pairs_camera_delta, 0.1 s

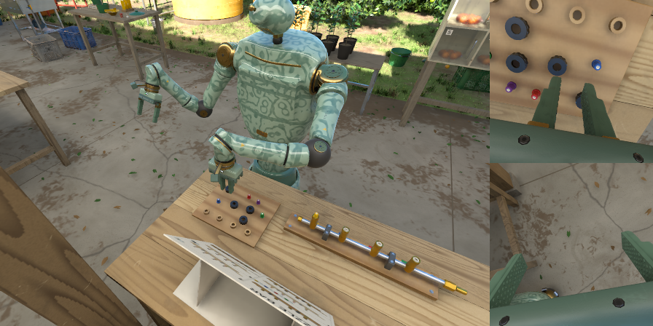R -475 -228 1225, -29 91 30, -80 -40 45, 110. L -65 91 919, 1 74 67, -86 -34 38, 25. Base. Camera 791, 0 -74 -67

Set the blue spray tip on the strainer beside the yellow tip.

R: position x=+0 y=+0 z=+0 rotation rx=-0.1 ry=+0.0 rz=+0.0 | L: position x=-29 y=+15 z=+30 rotation rx=-0.1 ry=-0.3 rz=+0.4 | base forward=+0 left=+0 turn_left=+0.0
